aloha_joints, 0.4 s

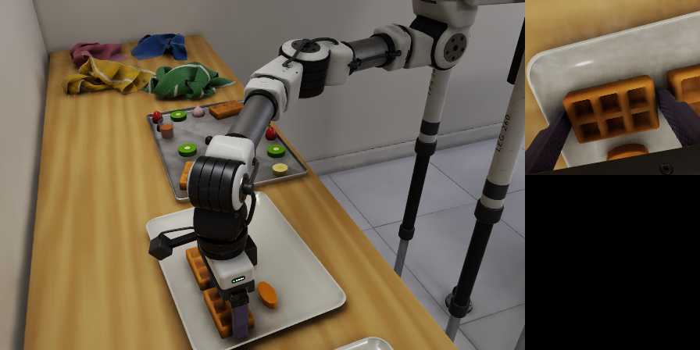R joints -16 93 -98 49 -83 86 51, 768 435 27, 0 -1 -100, 23 -97 1, 92. Torso joints 629. Base. Camera 799 929 583, -15 -82 -55, -98 19 -2
[-0.273, 1.621, -1.715, 0.849, -1.444, 1.506, 0.884, 0.84, 0.629, 0.000, 0.000, 0.000]

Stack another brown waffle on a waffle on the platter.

[-0.192, 1.704, -1.679, 0.945, -1.404, 1.571, 0.956, 0.84, 0.629, 0.000, 0.000, 0.000]
